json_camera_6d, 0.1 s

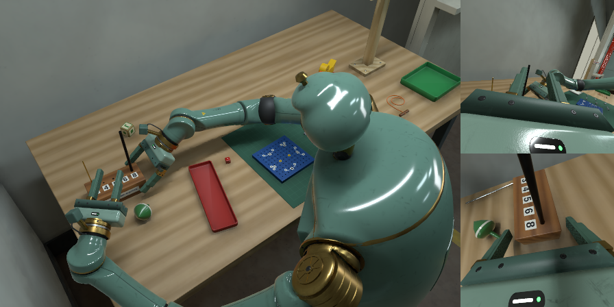R -278 65 1224, -67 72 17, -51 -62 60, 110. L -292 53 997, 10 -89 45, 99 6 -10, 40. Base. Camera 967, -2 -68 -73
{"right": {"position": [-0.278, 0.065, 1.224], "rotation": [-0.538, -0.308, -0.784, -0.513, -0.618, 0.595], "gripper": 0.110}, "left": {"position": [-0.292, 0.053, 0.997], "rotation": [-0.064, -0.461, -0.885, 0.993, 0.059, -0.103], "gripper": 0.040}, "base": [0.000, 0.000, 0.000]}

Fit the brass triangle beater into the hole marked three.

{"right": {"position": [-0.255, 0.037, 1.213], "rotation": [-0.539, -0.308, -0.784, -0.514, -0.617, 0.596], "gripper": 0.110}, "left": {"position": [-0.292, 0.053, 0.997], "rotation": [-0.064, -0.462, -0.885, 0.993, 0.059, -0.103], "gripper": 0.040}, "base": [0.000, 0.000, 0.000]}
